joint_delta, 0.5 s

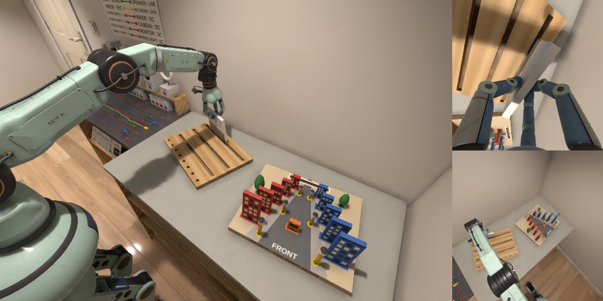R joints 2 61 40 -2 65 17, 715 -38 160, 12 -4 -99, 94 -32 13, 9, tips 0 -18 146, 6 7 143, -7 7 143. Torso joints 302. Base. Camera 98 -599 683, 57 47 -67, 62 -79 -3

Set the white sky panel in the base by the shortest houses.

R502499500502500498491t500512494i493493495m507493495 B500494500
